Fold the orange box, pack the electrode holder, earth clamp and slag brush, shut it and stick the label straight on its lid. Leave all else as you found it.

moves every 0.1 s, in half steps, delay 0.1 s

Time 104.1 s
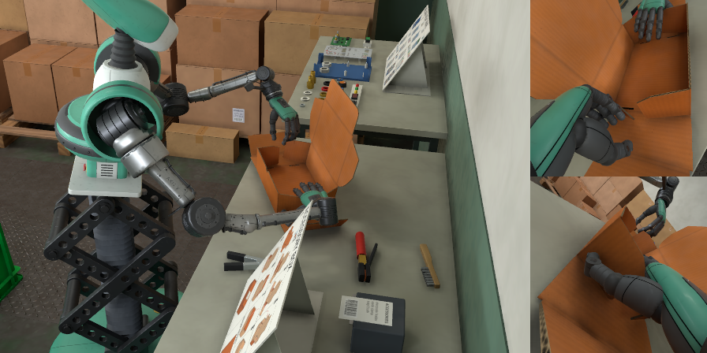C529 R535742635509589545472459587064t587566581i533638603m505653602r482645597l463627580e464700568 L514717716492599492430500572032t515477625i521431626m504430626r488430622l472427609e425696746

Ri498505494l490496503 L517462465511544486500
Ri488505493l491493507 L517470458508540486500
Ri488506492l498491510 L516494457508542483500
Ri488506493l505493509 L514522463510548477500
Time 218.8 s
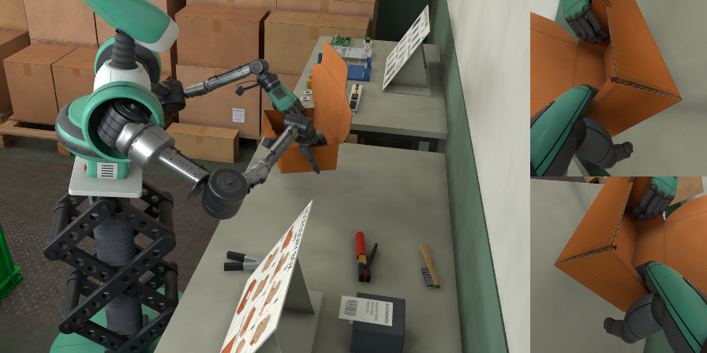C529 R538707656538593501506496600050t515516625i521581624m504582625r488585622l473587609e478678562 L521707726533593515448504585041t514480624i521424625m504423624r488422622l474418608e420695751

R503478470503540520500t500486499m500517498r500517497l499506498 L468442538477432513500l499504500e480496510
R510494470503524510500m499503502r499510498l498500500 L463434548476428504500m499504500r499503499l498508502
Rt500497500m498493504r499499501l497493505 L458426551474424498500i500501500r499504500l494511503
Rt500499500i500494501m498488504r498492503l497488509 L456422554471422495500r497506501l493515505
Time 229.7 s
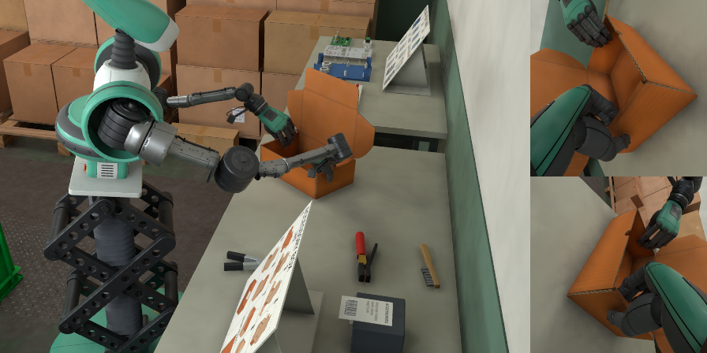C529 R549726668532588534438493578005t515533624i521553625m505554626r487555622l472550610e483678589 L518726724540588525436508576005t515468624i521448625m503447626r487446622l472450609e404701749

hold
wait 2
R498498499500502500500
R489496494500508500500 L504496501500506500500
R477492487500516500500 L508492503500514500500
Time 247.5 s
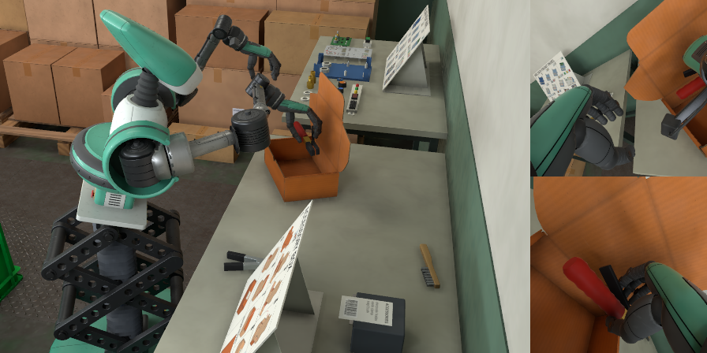C529 R534704693530589465595476521037t514525624i521578625m504575625r488571621l473574609e491665618 L500674739518598503403518481047t515484624i521422625m504422625r488422622l472420609e426696767

R500506500
R500540500
R500578500
R501590498e504560501
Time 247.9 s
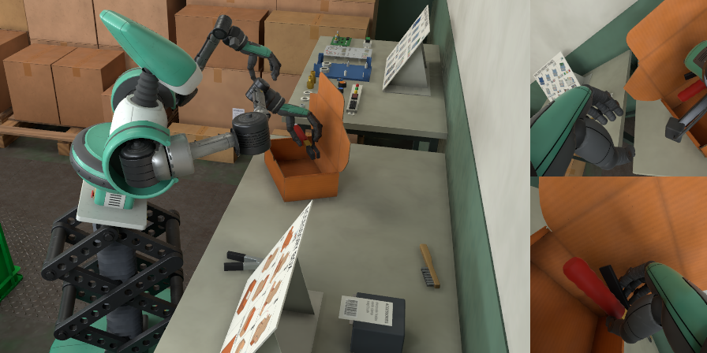C529 R534712693531589465595476522037t514525624i521578625m504575625r488571621l473574609e492670618 L500674739518598503403518481047t515484624i521422625m504422625r488422622l472420609e426696767

R504582501e502562501
R504572501e499564502
R502564501e496556502
R500550500e494548501
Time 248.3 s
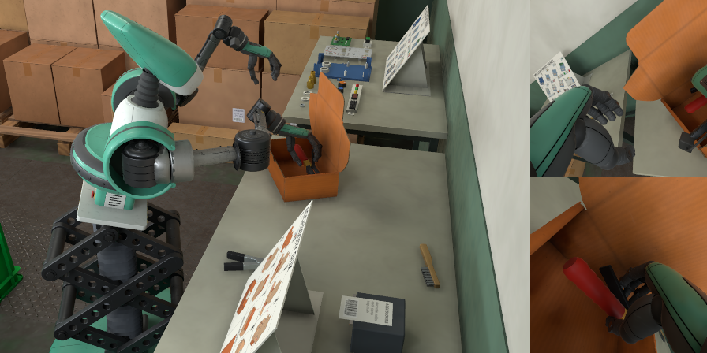C529 R535728693531589465595476522037t514525624i521578625m504575625r488571621l473574609e492682619 L500674739518598503403518481047t515484624i521422625m504422625r488422622l472420609e426696767

R500538500e494540501
R500532500e494532501
R497530500e496522499
R498516499
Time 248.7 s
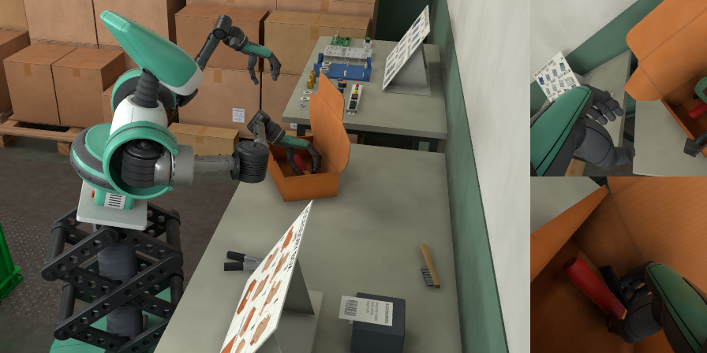C529 R535736693531589465595476522037t514525624i521578625m504575625r488571621l473574609e491689619 L500674739518598503403518481047t515484624i521422625m504422625r488422622l472420609e426696767

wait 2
R500500500
hold
R500498500
hold
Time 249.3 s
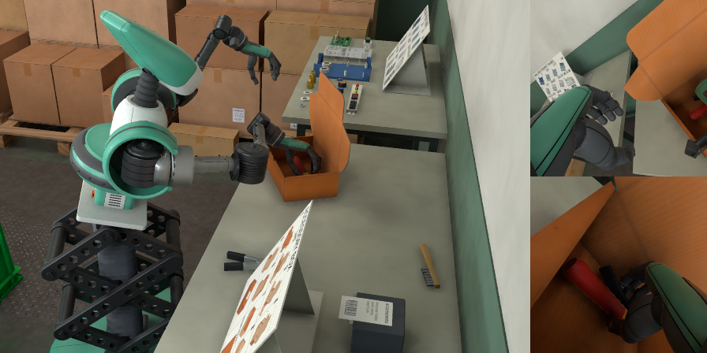C529 R535736693531589465595476522037t513525624i521578625m504576625r488571621l473574609e491690619 L500674739518598503403518481047t515484624i521422625m504422625r488422622l472420609e426696767

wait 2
Rt502523493i499485497m500490497
R498500499t501510498i500494499m500496499r500499500
R501500498t500499500i500501500m500501500r500501500
Rt500499500m500501500l500501500
Rt500498500i500501500m500501500r500502500l500503500
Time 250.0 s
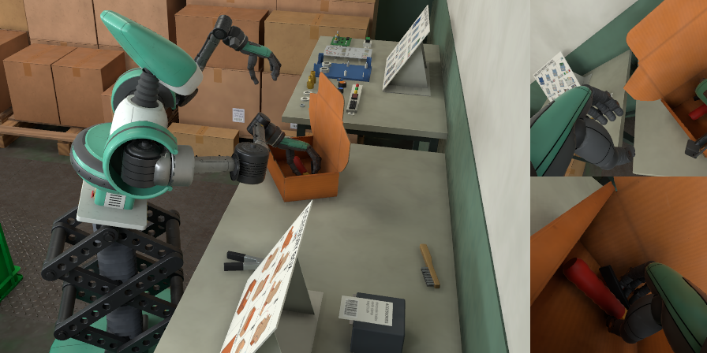C529 R535736693531589465595476522039t513524624i521580625m504577625r488572621l473574609e491689619 L500674739518598503403518481047t515484624i521422625m504422625r488422622l472420609e426696767

R498502499t500498500i500502500m500502500r500503500l500504500
Rt500494500i500504500m500504500r500506500l500506500
Rt501483500i500510500m500510499r500512500l500509500
Rt502479500i500510500m500511499r500511500l500510500
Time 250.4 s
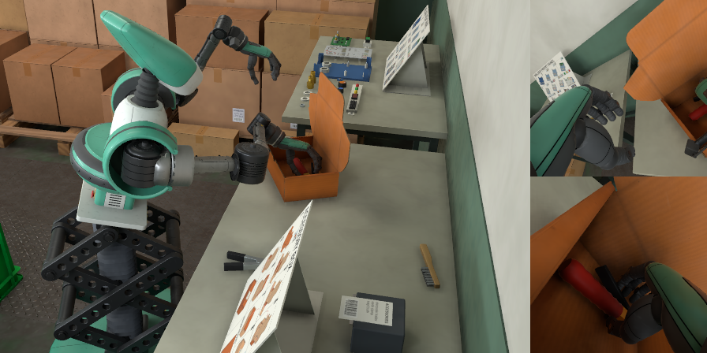C529 R535736693531589465595476522044t513523623i521583625m504581626r488576622l472579609e491690619 L500674739518598503403518481047t515484624i521422625m504422625r488422622l472420609e426696767

Rt503478501i500506500m500505500
Rt504481500i500499500m500499500l500502500
Rt505483500i500496500m500496500l500501500
Rt506485500i500495500m500497500
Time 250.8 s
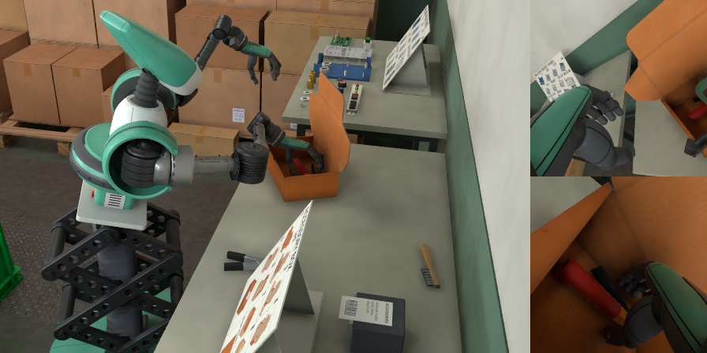C529 R535735693531589465595476522064t512510624i521590625m504587625r488586622l472587609e491689619 L500674739518598503403518481047t515484624i521422625m504422625r488422622l472420609e426696767

Rt507486500i500496500
Rt508487499
R496508499t508488499l500499500
R496506499t509489499
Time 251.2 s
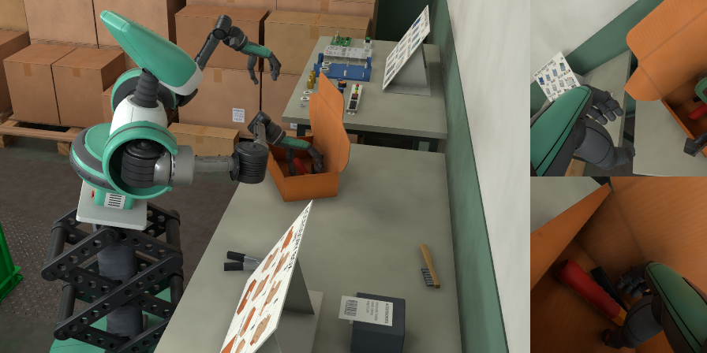C529 R535735693530589465595476522064t512506624i521585625m504585625r488586622l472588609e491689619 L500674739518598503403518481047t515484624i521422625m504422625r488422622l472420609e426696767

R497492500t509490500
R497474500t509491500
R497446500t507495500
R496418499t498507500
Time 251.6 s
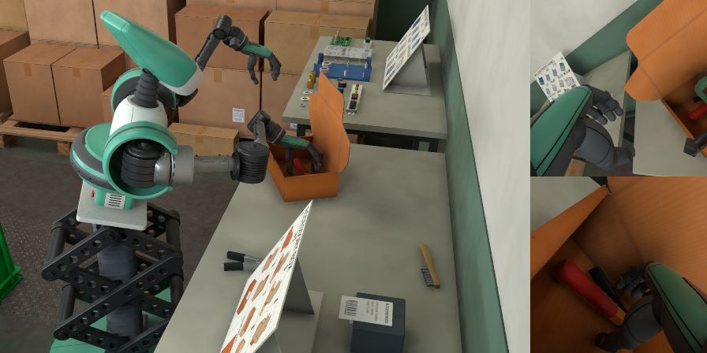C529 R535732693531589465595476522073t521497624i521585625m504585625r488586622l472587609e491687619 L500674739518598503403518481047t515484624i521422625m504422625r488422622l472420609e426696767

R494394498t494510500e507444498
R492380497t494510500e506418495
R484382478504492505500e514400463
R473394449507484510500e519400419
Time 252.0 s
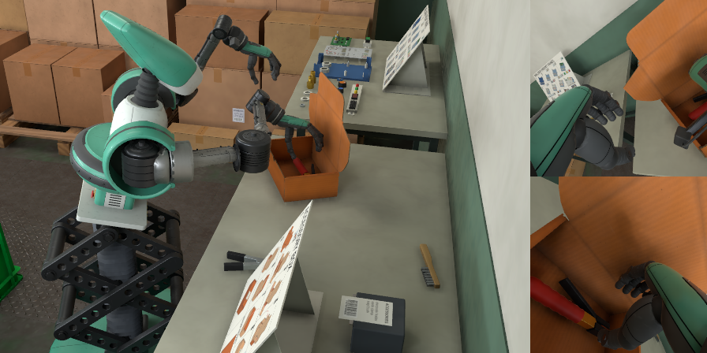C529 R534710693531589466594476522063t516507624i521585625m504585625r488586622l472587609e493672616 L500674739518598503403518481047t515484624i521422625m504422625r488422622l472420609e426696767

R464408422509476515500e521426387
R455422407511472519500e517462367
R451434399511468521500
R449446395511466521500
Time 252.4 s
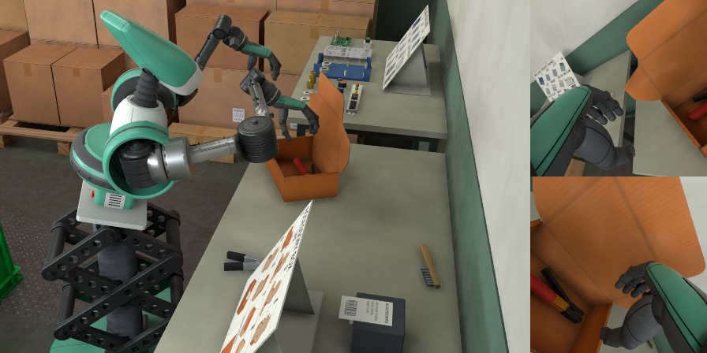C529 R525692677527594478591483538062t515508624i521585625m504585625r488586621l472587609e497662590 L500674739518598503403518481047t515484624i521422625m504422625r488422622l472420609e426696767

R446468390513464523500
R444494386513464523500
R445520384513464523500
R447542389513466523500
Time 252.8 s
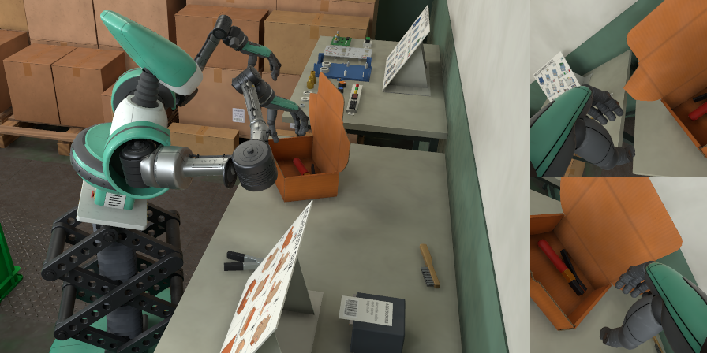C529 R514687655518598492581490558062t515508624i521585625m504585625r488586621l472587609e491669559 L500674739518598503403518481047t515484624i521422625m504422625r488422622l472420609e426696767

R448554394513468523500
R450558398511468521500
R464540429509478515500
R483518469504490508500
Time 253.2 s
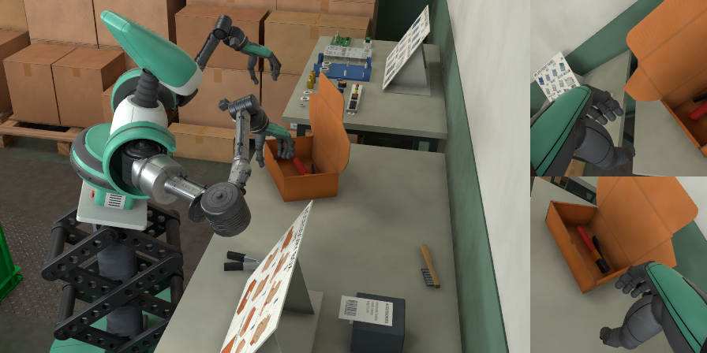C529 R504697634505600503566495575062t515508624i521585625m504585625r488586621l472587609e471678533 L500674739518598503403518481047t515484624i521422625m504422625r488422622l472420609e426696767

hold
hold
hold
R500500497
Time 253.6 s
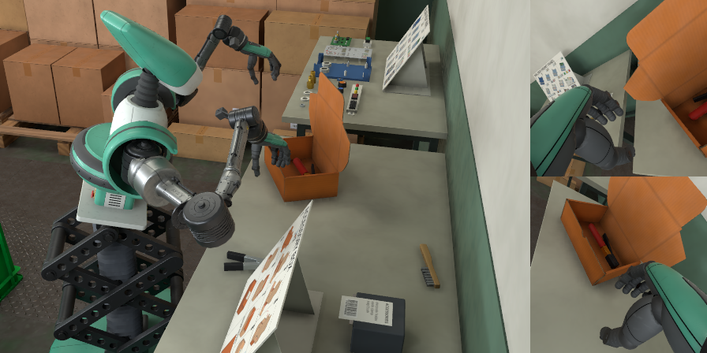C529 R503699633503600504565495576062t515508624i521585625m504585625r488586621l472587609e471678533 L500674739518598503403518481047t515484624i521422625m504422625r488422622l472420609e426696767

R500502497 L498500499
hold
Re494490498 L502502501e490494497
R500502500e488482496 Le481490495
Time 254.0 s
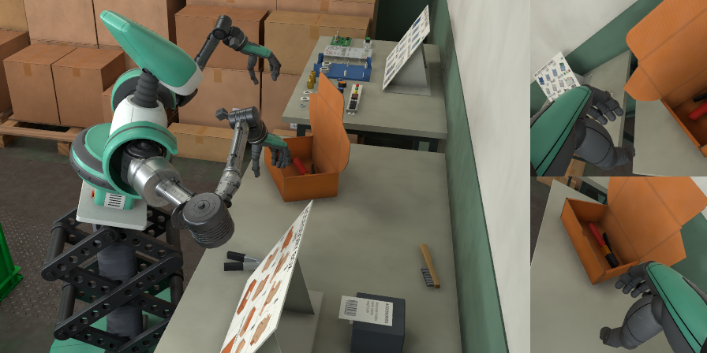C529 R503699633503600504565495576062t515508624i521585625m504585625r488586621l472587609e470678533 L500674739518598503403518481047t515484624i521422625m504422625r488422622l472420609e425696767

Re484474495 L498500499500500500500e475486493
Re482474497 Le472486494
Re481470495 Le470484492
Re481466495 Le467482490
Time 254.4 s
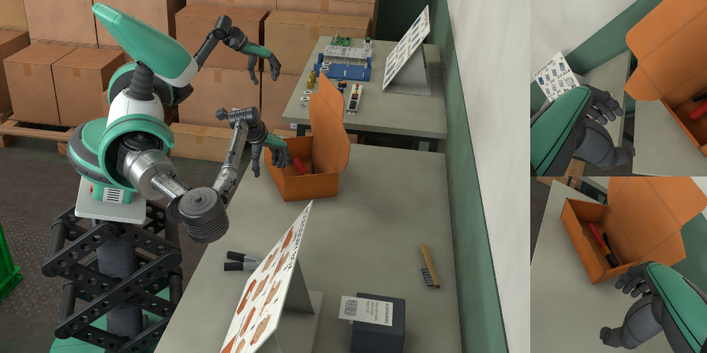C529 R503699633503600504565495576062t515508624i521585625m504585625r488586621l472587609e466672532 L500674739518598503403518481047t515484624i521422625m504422625r488422622l472420609e420693766

Re480464497 L499502502e466480489
Re481464498 Le466478489
Re484464498 Le469478488
Re484466498 Le471478488
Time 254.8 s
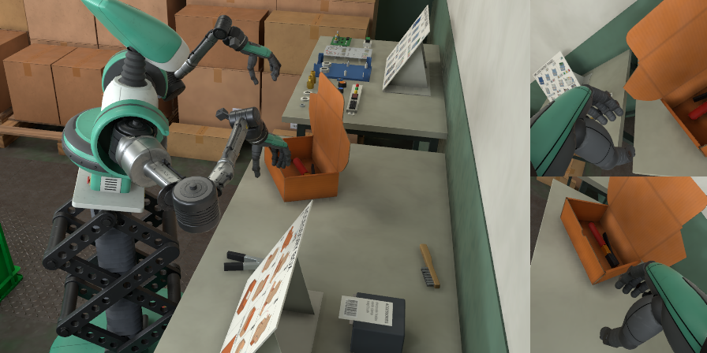C529 R503699633503600504565495576062t515508624i521585625m504585625r488586621l472587609e463665531 L500674739518598503403518482047t515484624i521422625m504422625r488422622l472420609e413688763

R500500500e486468499 L500500500e471478488
Re487470500 Le476478489
R497498500e490474500 Le479480491
Re492480501 Le483484492
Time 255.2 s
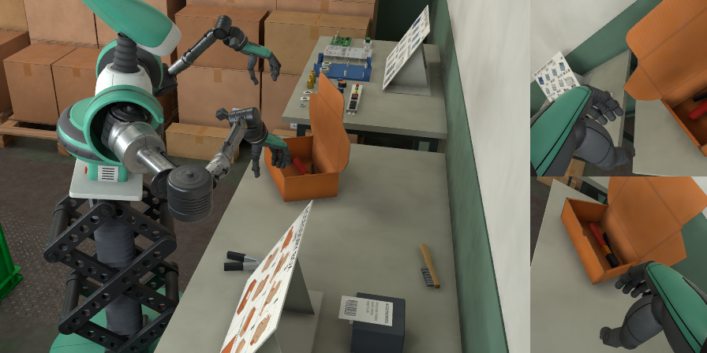C529 R503699633503600504565495576062t515508624i521585625m504585625r488586621l472587609e460659531 L500674739518598503403518482047t515484624i521422625m504422625r488422622l472420609e408684761

L500498500
Re496490499 Le494492498
hold
R501494498
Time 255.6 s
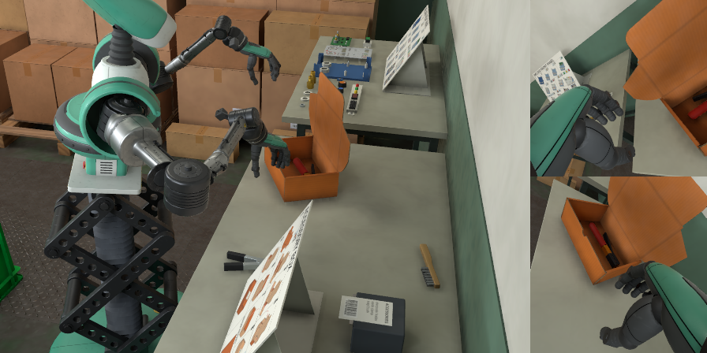C529 R503699633503600504565495576062t515508624i521585625m504585625r488586621l472587609e460656531 L500674739517598503403518482047t515484624i521422625m504422625r488422622l472420609e406682761

hold
hold
hold
R492506445500482500500
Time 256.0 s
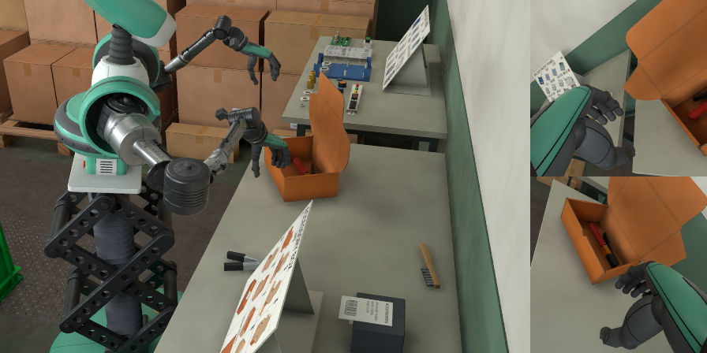C529 R503699633503600504565495576062t515508624i521585625m504585625r488586621l472587609e459656531 L500674739518598503403518482047t515484624i521422625m504422625r488422622l472420609e406682761

R483516391500464500500
R476518360500456500500
R476518360502456501500
R479518363500456503500
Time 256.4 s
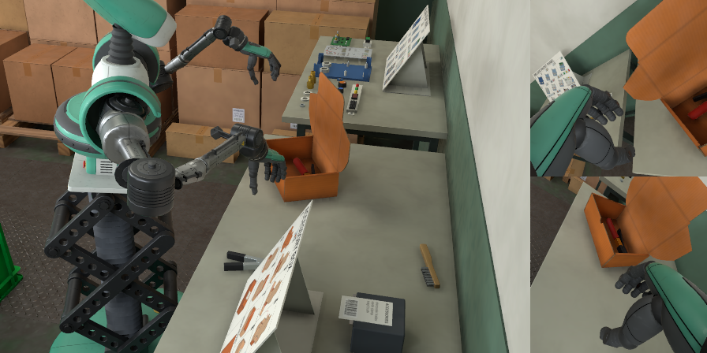C529 R499703608502600503542496591062t515508624i521585625m504585625r488586621l472587609e437649519 L500673739518598503403518482047t515484624i521422625m504422625r488422622l472420609e406682761

R482518363499454502500
R482518363499454502500
R482516370502458501500
R486510416502472501500
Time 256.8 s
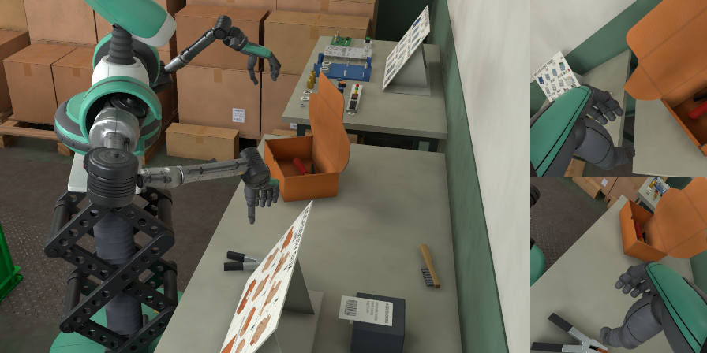C529 R495707581501600503512497599062t515508624i521585625m504585625r488586621l472587609e423642516 L500674739518598503403518482047t515484624i521422625m504422625r488422622l472420609e406682761

R493504467
hold
hold
R505542494499504502500t500504500i500497500m500497500r500497500l500497500
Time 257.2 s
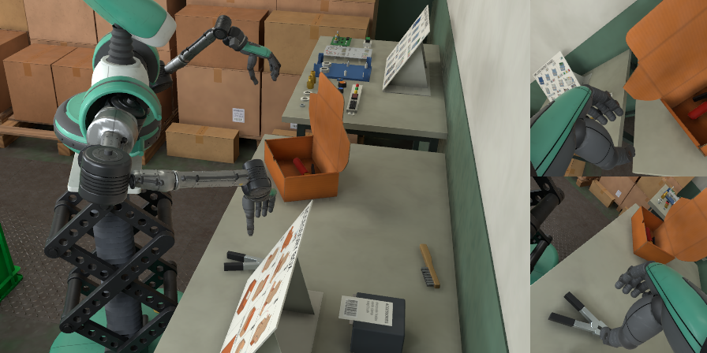C529 R494707577500600503507497600062t515508624i521585625m504585625r488586621l472587609e422642516 L500674739518598503403518482047t515484624i521422625m504422625r488422622l472420609e406682761

R508586486500508500500t500506500i500495500m500495500r500495500l500495500
R505602486i500495500r500495500l500495500
R503590492498504499500i500498500m500499500r500496500
R500574497t500512499i500494500m500497500
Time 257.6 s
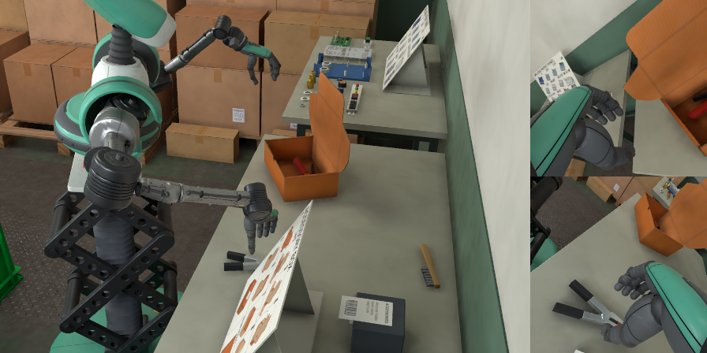C529 R496725574500600503511497599052t515514624i521580625m504581625r488581622l472582609e427645516 L500674739518598503403518482047t515484624i521422625m504422625r488422622l472420609e406682761

R498560499t500503500i500498500m500499500
R500546500t500511499i500493499m500496499
R500538500t499495501i500502500m500499500
R500522500
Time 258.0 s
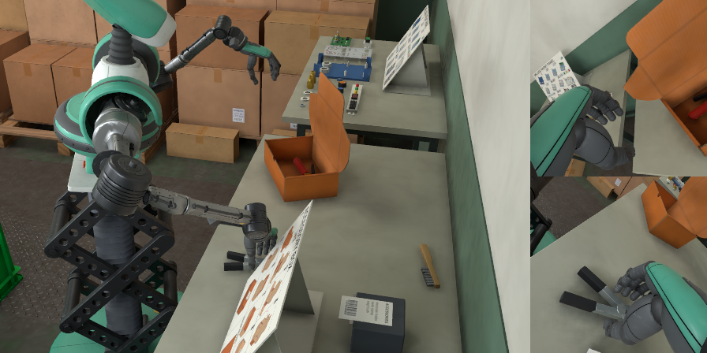C529 R496736574500600503512497599040t515522624i521576625m504578625r488580622l472582609e431648517 L500674739518598503403518482047t515484624i521422625m504422625r488422622l472420609e406682761

Rm500501501
hold
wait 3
Rt501506500i500495500m500495500r500495500l500495500
hold
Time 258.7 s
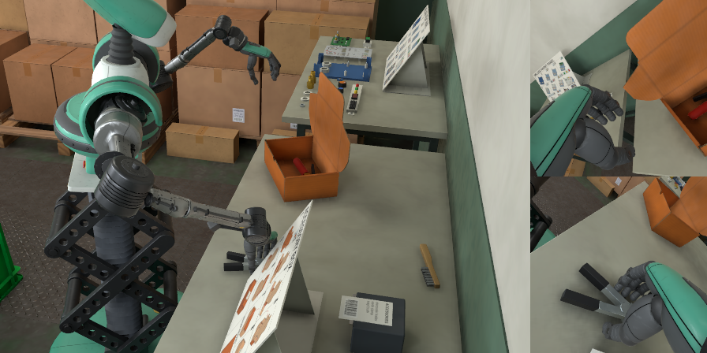C529 R496737574501600503512497599049t514515625i521579625m504579626r488580622l472582609e431648517 L500674739518598503403518482047t515484624i521422625m504422625r488422622l472420609e406682761

Ri500495500m500494500r500495500l500495500
Rt500505500i500499500m500494500r500495500l500495500
Rt500505500i500501500m500494500r500495500l500495500
Rm500494500r500495500l500495500
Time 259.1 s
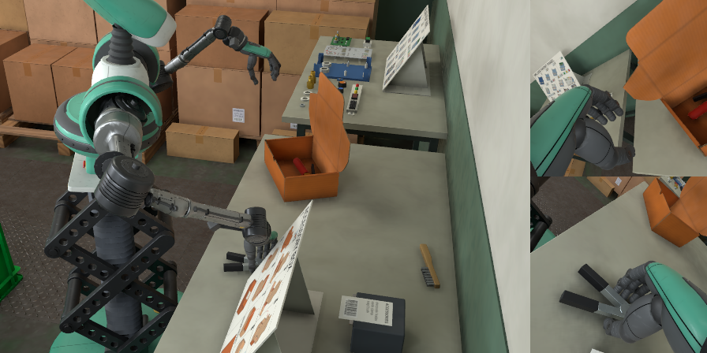C529 R496737574501600503512497599036t515522625i521575625m504571626r488573622l472575609e431648517 L500674739518598503403518482047t515484624i521422625m504422625r488422622l472420609e406682761

Rt500505500m500499500r500495500l500495500
Rt500501500i500499500m500499500r500496500
Rt500510497i500494499m500497498
Rt501517495i500490499m500494498
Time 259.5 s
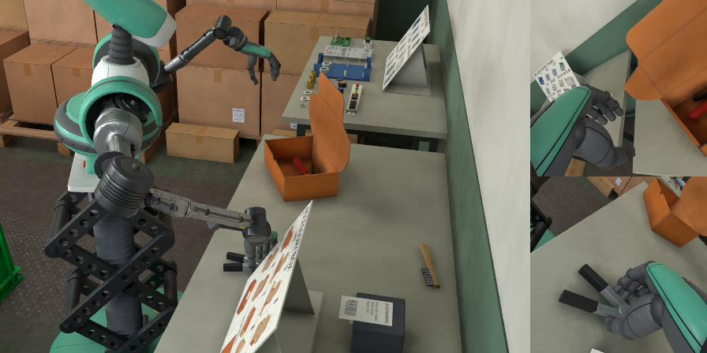C529 R496737574501600503512497599032t515525625i521575625m504569626r488568622l472569609e431648517 L500674739518598503403518482047t515484624i521422625m504422625r488422622l472420609e406682761

Rt502523492i500488497m500492497r500497499
Rr500496499
Rt501522493i499488497m500491497l500498500
Rt501522493
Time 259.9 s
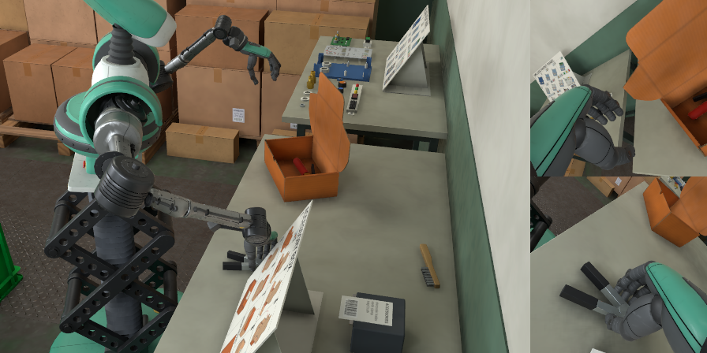C529 R496737574501600503512497599027t516528624i521573625m504568625r488567622l472569609e431648517 L500674739518598503403518482047t515484624i521422625m504422625r488422622l472420609e406682761

R500490500i500487497
R500478500t501524492
R500456500
R500432500t501525491i500486497
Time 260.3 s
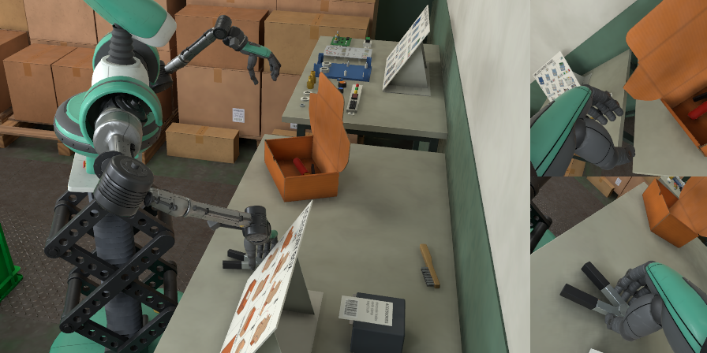C529 R496735574501600503512497599027t516528624i521573625m504568625r487566621l472567609e429647517 L500674739518598503403518482047t515484624i521422625m504422625r488422622l472420609e406682761

R500406503t501526490i499485497m501491497r500496499
R502386504t501528490i499484497m501490497
R506388528499510502500e480490497
R517410563496522505500i500484496
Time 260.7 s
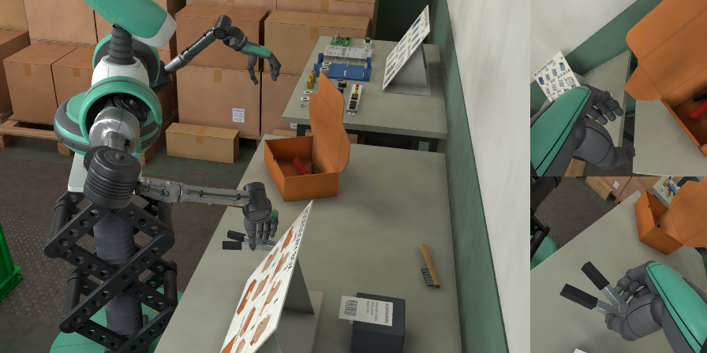C529 R496715575501600502512498599027t516528624i520572625m504568625r487566621l472567609e424642516 L500674739518598503403518482047t515484624i521422625m504422625r488422622l472420609e406682761

R526444598494534505500t501528489
R529474616494540505500
R530490624494542505500
R531496627494544505500
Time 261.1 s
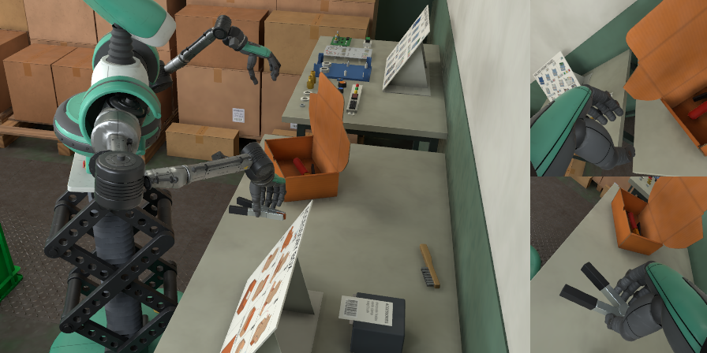C529 R501705595497600499535502593027t516528624i521572625m504567625r487566621l472567609e436648518 L500674739518598503403518482047t515484624i521422625m504422625r488422622l472420609e406682761

R532498628492544504500
R532498628492544504500e618540566
R532498628492544504500
R534498627493544502500t500528490r501496499
